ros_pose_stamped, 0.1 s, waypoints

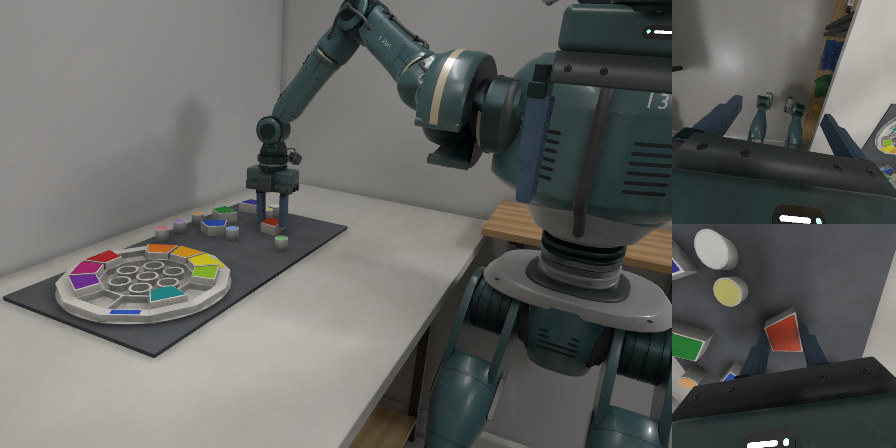R -53 -649 816, 0 2 -100, -23 97 2, 41. L 478 51 1126, 0 0 -100, 0 -100 0, 110. Base. Camera 874 62 1215, -82 -48 -32, -52 85 7
right_pose: {position: {x: -0.0534, y: -0.6488, z: 0.8158}, orientation: {x: -0.116, y: 0.993, z: 0.010, w: 0.002}}
right_gripper: {position: 0.0412}
left_pose: {position: {x: 0.4777, y: 0.0511, z: 1.1263}, orientation: {x: 1.000, y: 0.000, z: 0.000, w: 0.000}}
left_gripper: {position: 0.1100}
base: {forward: 0.0000, left: 0.0000, turn_left: 0.000}

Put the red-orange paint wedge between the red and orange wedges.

right_pose: {position: {x: -0.0525, y: -0.6489, z: 0.8165}, orientation: {x: -0.115, y: 0.993, z: 0.008, w: 0.006}}
right_gripper: {position: 0.0318}
left_pose: {position: {x: 0.4778, y: 0.0513, z: 1.1253}, orientation: {x: 1.000, y: 0.000, z: 0.000, w: 0.000}}
base: {forward: -0.0002, left: -0.0002, turn_left: 0.000}
